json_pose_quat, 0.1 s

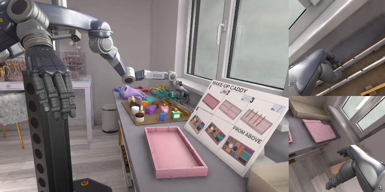R 401 -330 1013, 0 0 -100, 94 -34 0, 96, tips 15 -12 123, 21 106 124, 4 106 125, -13 107 122, -28 104 102. L 443 692 773, 0 0 -100, -72 -69 0, 16, tips 15 -31 124, 23 -62 126, 7 -63 125, -10 -40 66, -22 -39 60. Base. Camera 762 -610 1143, -43 87 -24, 89 45 2
{"right": {"position": [0.401, -0.330, 1.013], "rotation": [0.001, -0.819, -0.574, 0.000], "gripper": 0.096, "thumb": [0.015, -0.012, 0.123], "index": [0.021, 0.106, 0.124], "middle": [0.004, 0.106, 0.125], "ring": [-0.013, 0.107, 0.122], "little": [-0.028, 0.104, 0.102]}, "left": {"position": [0.443, 0.692, 0.773], "rotation": [0.000, -0.919, 0.393, 0.000], "gripper": 0.016, "thumb": [0.015, -0.031, 0.124], "index": [0.023, -0.062, 0.126], "middle": [0.007, -0.063, 0.125], "ring": [-0.010, -0.040, 0.066], "little": [-0.022, -0.039, 0.060]}, "base": [0.000, 0.000, 0.000]}

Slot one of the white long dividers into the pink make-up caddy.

{"left": {"position": [0.442, 0.692, 0.773], "gripper": 0.009, "thumb": [0.015, -0.036, 0.124], "index": [0.023, -0.056, 0.126], "middle": [0.007, -0.058, 0.125], "ring": [-0.010, -0.041, 0.066], "little": [-0.021, -0.039, 0.059]}}
